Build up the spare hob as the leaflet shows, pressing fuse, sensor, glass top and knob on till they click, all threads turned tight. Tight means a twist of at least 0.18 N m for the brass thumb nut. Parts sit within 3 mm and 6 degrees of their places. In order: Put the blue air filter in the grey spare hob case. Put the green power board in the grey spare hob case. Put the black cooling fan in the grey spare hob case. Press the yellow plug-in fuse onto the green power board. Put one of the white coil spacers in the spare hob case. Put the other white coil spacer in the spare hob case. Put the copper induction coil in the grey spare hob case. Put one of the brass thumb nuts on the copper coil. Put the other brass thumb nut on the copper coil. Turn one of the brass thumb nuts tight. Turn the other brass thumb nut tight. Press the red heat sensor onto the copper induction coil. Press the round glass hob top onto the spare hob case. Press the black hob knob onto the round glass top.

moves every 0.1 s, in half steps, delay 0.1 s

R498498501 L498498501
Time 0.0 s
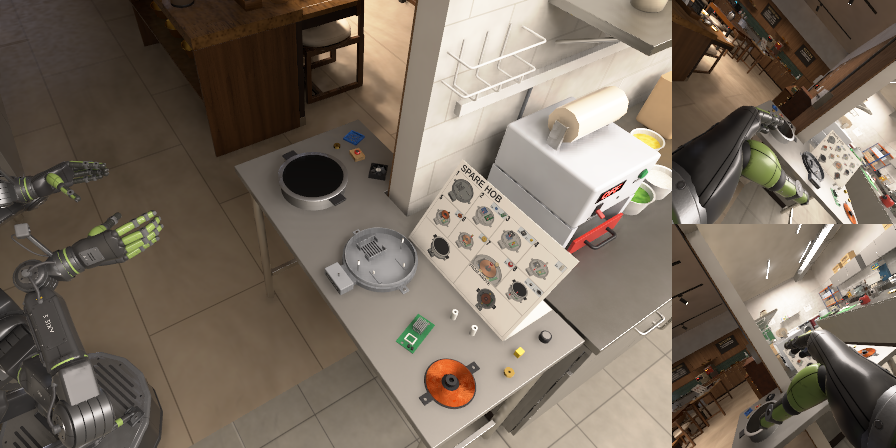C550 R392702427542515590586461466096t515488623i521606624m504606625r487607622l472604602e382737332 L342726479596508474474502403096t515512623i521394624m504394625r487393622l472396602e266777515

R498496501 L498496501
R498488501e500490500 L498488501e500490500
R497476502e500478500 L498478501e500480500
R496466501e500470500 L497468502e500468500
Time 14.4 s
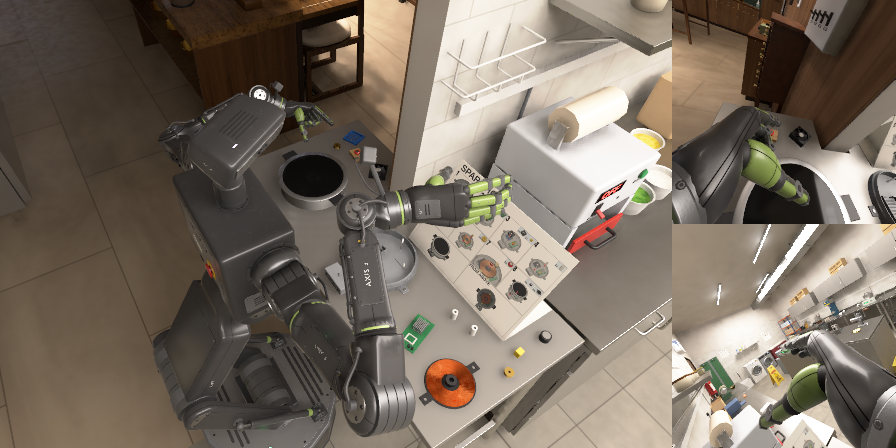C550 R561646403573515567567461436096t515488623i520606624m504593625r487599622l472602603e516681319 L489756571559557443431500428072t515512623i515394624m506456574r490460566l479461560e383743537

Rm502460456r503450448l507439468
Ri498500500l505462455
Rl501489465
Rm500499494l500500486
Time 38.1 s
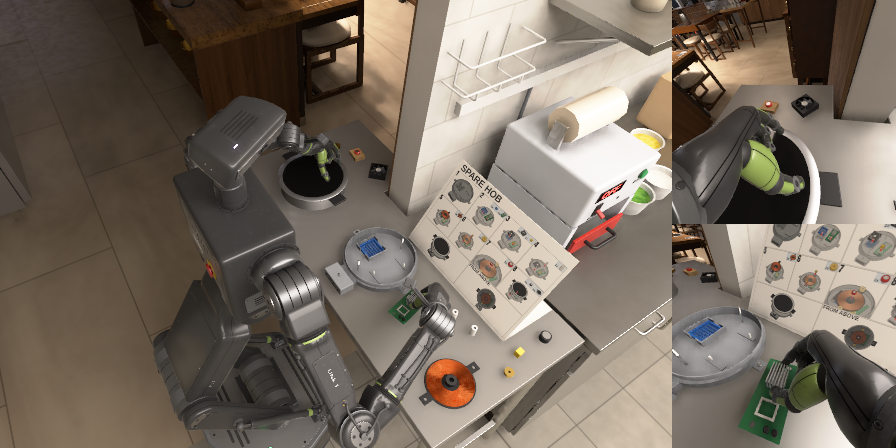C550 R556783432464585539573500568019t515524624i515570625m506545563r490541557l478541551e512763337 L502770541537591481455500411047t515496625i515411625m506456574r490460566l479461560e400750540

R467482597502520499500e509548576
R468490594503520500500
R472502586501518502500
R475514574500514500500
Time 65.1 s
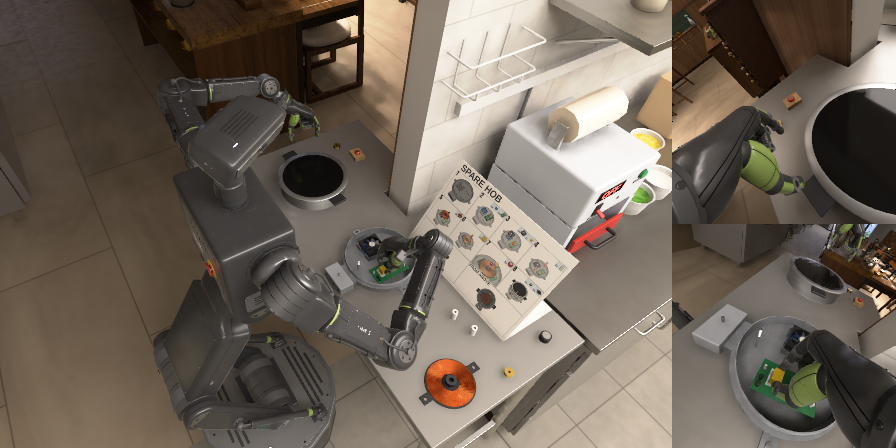C550 R539791457476596486447499585007t516531624i515561625m507545563r490543556l478541551e536763379 L477771582506598482406499465048t515496624i515410625m506456574r490459566l479461559e386710548

R498502497t502527489i505474488
R498504497r500501499l500500499
R499508498
R499512498i505474489
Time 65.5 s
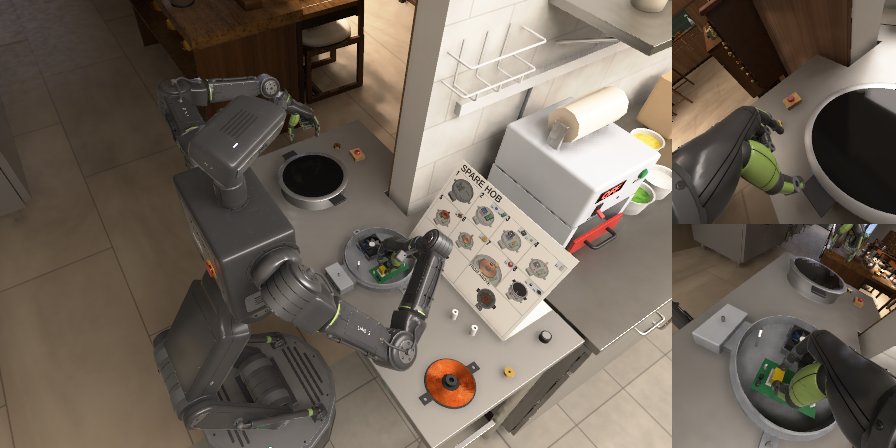C550 R539792457476596487447499585006t516532624i516561625m507545563r490543556l478541551e536763379 L477771582506598482406499465048t515496624i515410625m506456574r490459566l479461559e386710548

R498516497m500500499
R498520497
R498522497
R498526497
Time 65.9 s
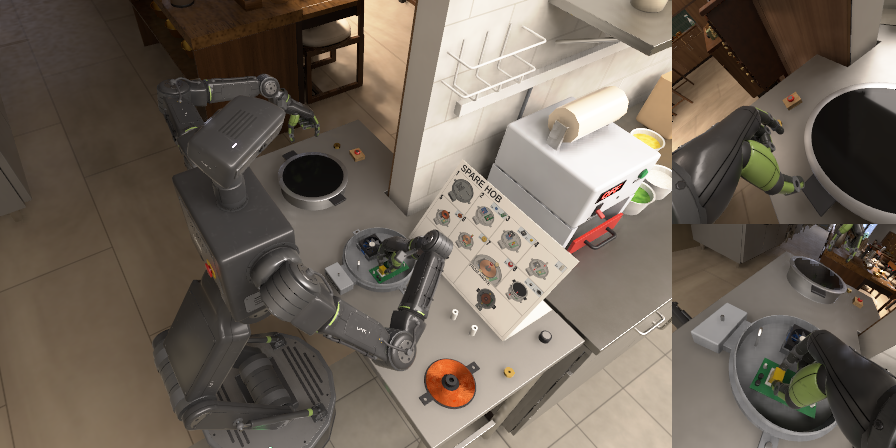C550 R539792457476596487447498585006t516532623i516560625m507545562r490543556l478541551e536763379 L477771582506598482406500465048t515496624i515410625m506456574r490459566l479461559e386711548

R499526496
R500498497
hold
R499502498
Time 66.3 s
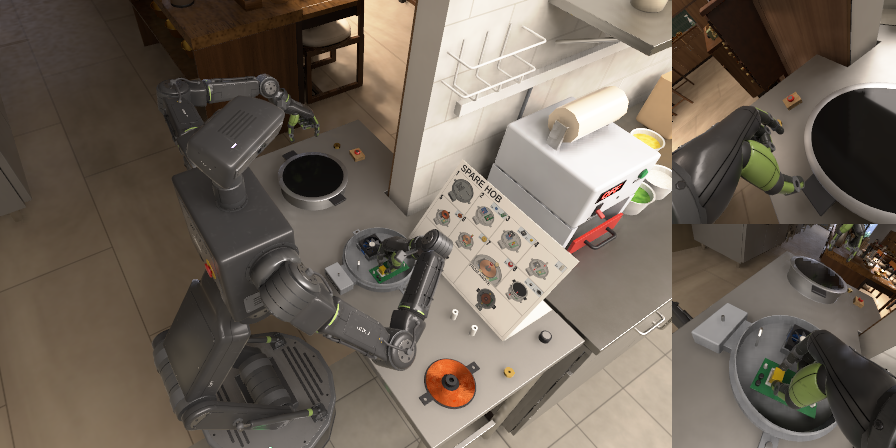C550 R539792457476596486446499584006t516532624i516560625m507545562r490543556l478541551e536763380 L477771582506598482406499465048t515496624i515410625m506456574r490459566l479461559e386711548

hold
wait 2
R499498498
hold
hold
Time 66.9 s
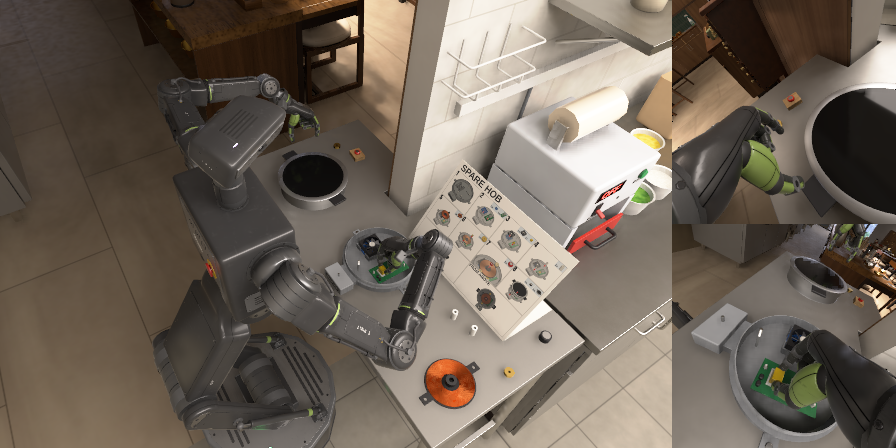C550 R539792457476596486447499585006t516532624i516560625m507545562r490543556l478541551e536763379 L477771582506598482406499465048t515496624i515410625m506456574r490459566l479461559e386710548

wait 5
Rt502523492i504477491
Rt501510497i502490497
R499502496t500499500i500501500
Rt500498500i500503500
Rt500496500i500504500
Rt500494500i500507500m500499504r500498504l501499503
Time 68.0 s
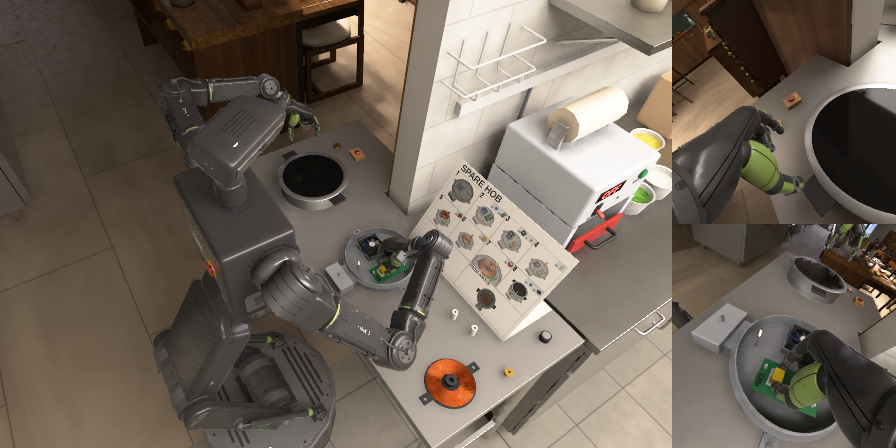C550 R539792457476596486447499585010t516530624i516563625m507545562r490543556l478541551e536763379 L477771582506598482406499465048t515496624i515410625m506456574r490459566l479461559e386710548

Rt499495500i499506500r500499503
Rm500500506r500498507l501498506
Ri500501500m500500506r500500504
Rt500500501m500500504r500500504l500500503
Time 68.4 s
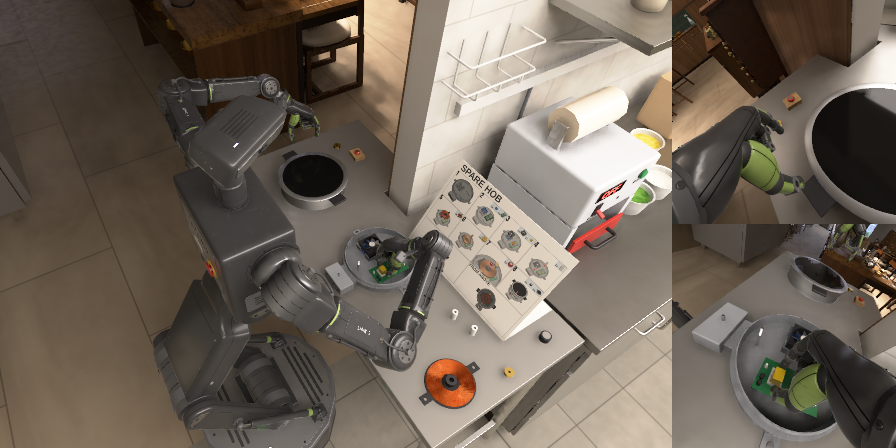C550 R539792457476596486447499585018t515524624i515570625m507544568r490541561l478539556e536763379 L477771582506598482406499465048t515496624i515410625m506456574r490459566l479461559e386710548

R500496497r500500502l500500502
R502482496m499500502r500500502
R505464494l501500502
R522460479502500499500m500500502r500499501
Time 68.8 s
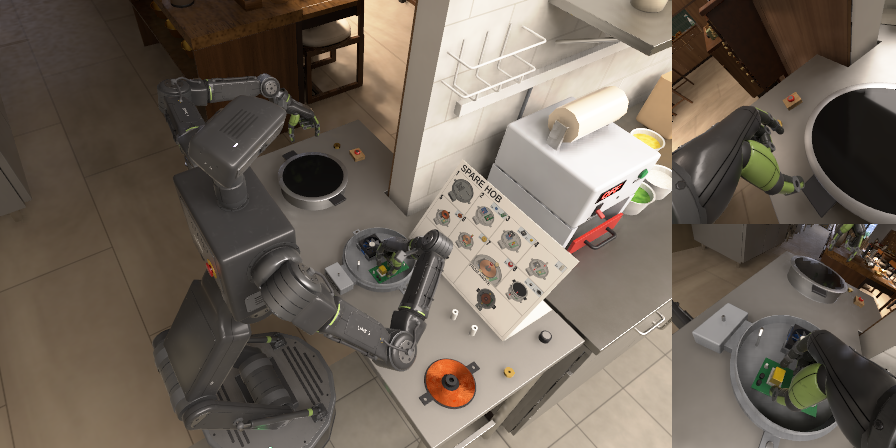C550 R539790457476596486447499585018t515524625i515570625m506544571r490541564l478539558e537762379 L477771582506598482406499465048t515496624i515410625m506456574r490459566l479461559e386710548

R543466458502500496500m500500502r500499501
R563476441502500493500m500500502r500499501
R573480433504500492500
R576486431506500491500
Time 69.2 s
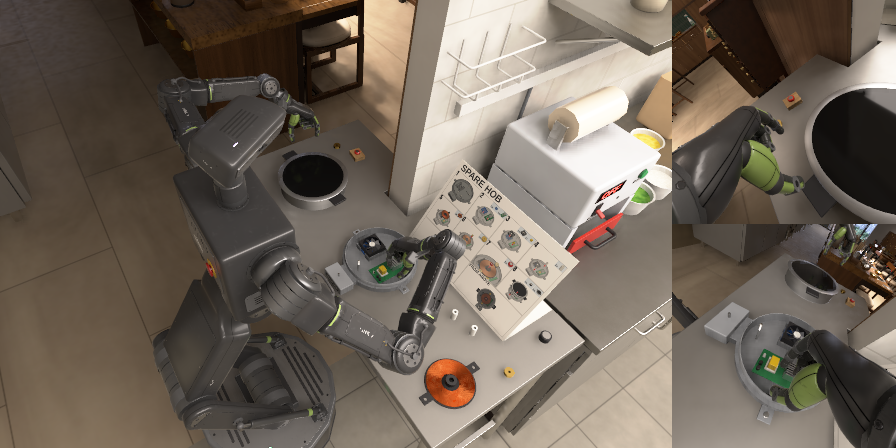C550 R550784448480597488447499585017t515524625i515570625m506544574r490540566l479539560e540757372 L477771582506598482406499465048t515496624i515410625m506456574r490459566l479461559e386710548

R576488431507500490500
R577492430506502488500
R576494431506502488500
R576496431506500488500
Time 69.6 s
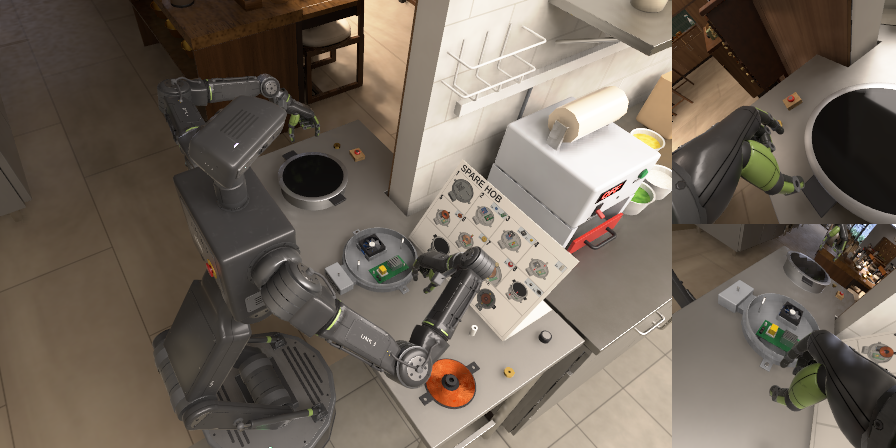C550 R567782433487599493447499585017t515524625i515570625m506544574r490540566l479539560e542752363 L477771582506598482406499465048t515496624i515410625m506456574r490459566l479461559e386710548

R577498430506500488500
R576500431504500489500
R571502435504500489500
R563506441504500492500
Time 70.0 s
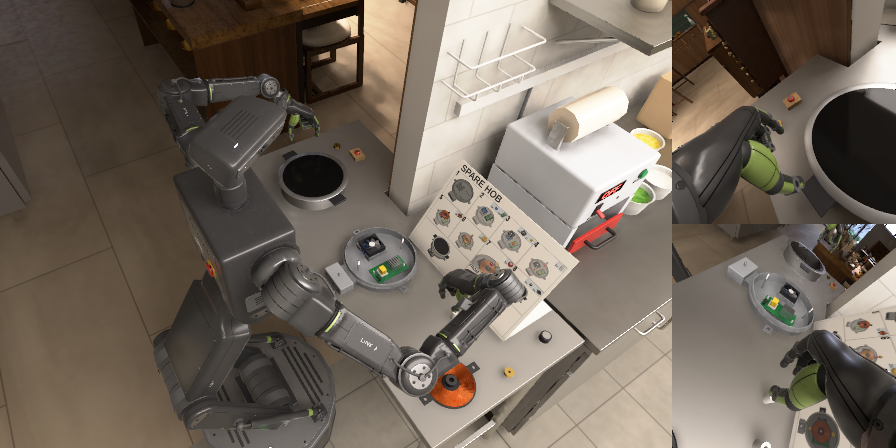C550 R583782419495600497447500585017t515524625i515570625m506544574r490540566l479539560e543747359 L477771582506598482406499465048t515496624i515410625m506456574r490459566l479461559e386710548

R556508448502500493500
R546514458501500494500
R534520469
R518516481500500497500
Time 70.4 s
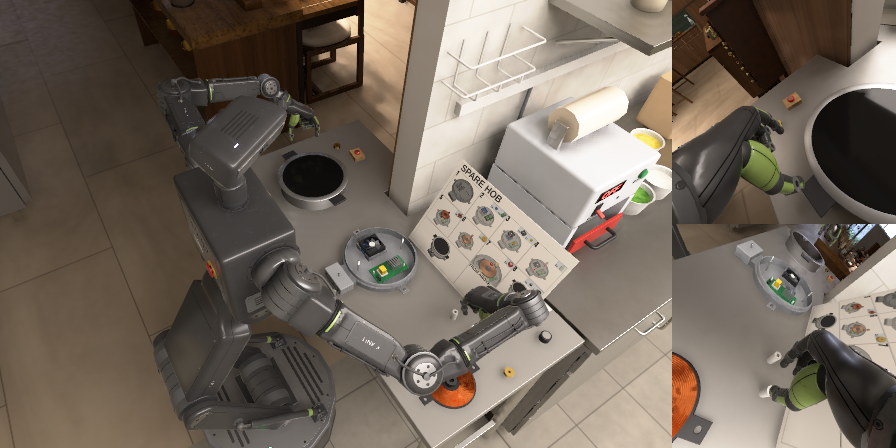C550 R595785409499600499447500585017t515524625i515570625m506544574r490540566l479539560e546744360 L477771582506598482406499465048t515496624i515410625m506456574r490459566l479461559e386710548

hold
R499498496
hold
R499498498t500501500i500498500
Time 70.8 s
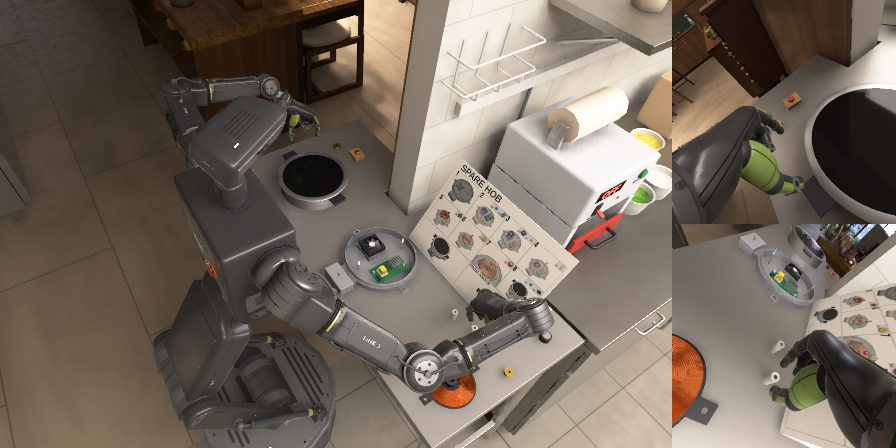C550 R596786408500600500447500585017t515524625i515570625m506544574r490540566l479539560e546744360 L477771582506598482406499465048t515496624i515410625m506456574r490459566l479461559e386710548

R500510500500502500500
R502524503
R501532502502502499500
R500530500
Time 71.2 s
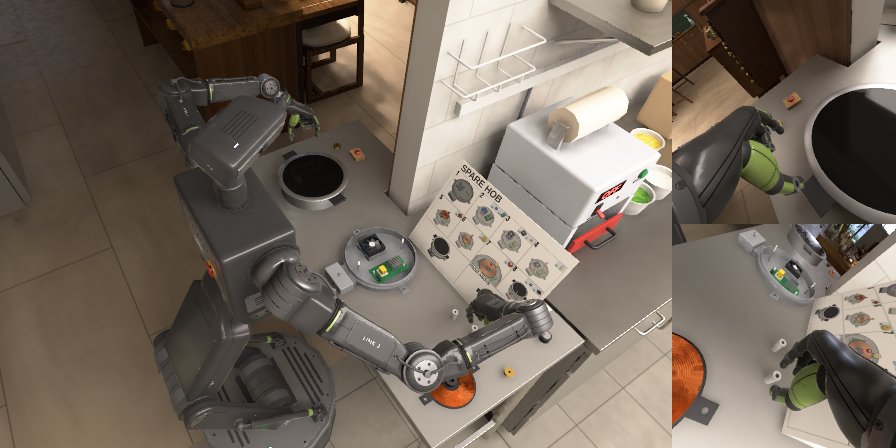C550 R597790408500600500448500586016t515525625i516568625m506544574r490540566l479539560e545745361 L477771582506598482406499465048t515496624i515410625m506456574r490459566l479461559e386710548

R499524498
R499518498
R498510497
hold
